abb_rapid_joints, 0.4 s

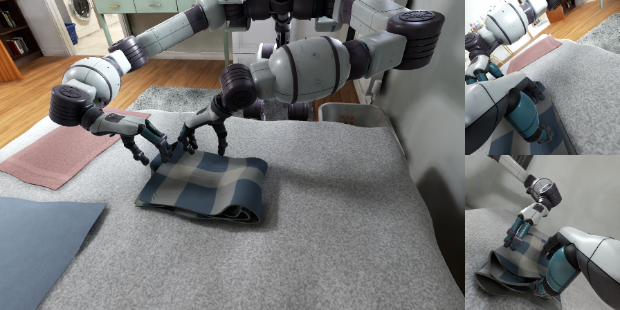R joints 106 52 -57 73 131 -75 -77, 859 -290 87, 3 42 -91, 7 90 42, 66, tips 21 15 153, 30 101 155, 6 101 154. L joints 132 20 -96 90 106 -50 -32, 758 -169 53, 0 0 -100, 7 100 0, 71, tips 21 -12 153, 30 -103 155, 5 -104 154. Torso joints 125. Camera 1357 73 544, -75 -20 -63, -22 97 -5
T_ROB_R: MoveAbsJ [106.1,52.3,-57.4,73.0,130.6,-75.0,-77.0], vmax, fine, tool0;
T_ROB_R: g_MoveTo 65.8;
T_ROB_R: Set_thumb [21.2,15.0,153.3];
T_ROB_R: Set_index [29.9,101.3,154.9];
T_ROB_R: Set_middle [5.6,101.0,154.4];
T_ROB_L: MoveAbsJ [132.1,20.3,-96.5,90.2,106.3,-49.6,-31.6], vmax, fine, tool0;
T_ROB_L: g_MoveTo 70.6;
T_ROB_L: Set_thumb [21.1,-12.5,153.1];
T_ROB_L: Set_index [30.2,-103.3,154.8];
T_ROB_L: Set_middle [5.4,-103.6,154.4];
Set_torso [124.8];

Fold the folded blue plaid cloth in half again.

T_ROB_R: g_MoveTo 66.0;
T_ROB_R: Set_thumb [21.2,14.9,153.3];
T_ROB_R: Set_index [30.0,100.9,154.9];
T_ROB_R: Set_middle [5.6,100.9,154.3];
T_ROB_L: MoveAbsJ [131.8,20.4,-96.5,90.3,106.0,-49.4,-31.6], vmax, fine, tool0;
T_ROB_L: g_MoveTo 70.3;
T_ROB_L: Set_thumb [21.1,-12.6,153.1];
T_ROB_L: Set_index [30.3,-103.1,154.8];
T_ROB_L: Set_middle [5.4,-103.4,154.4];
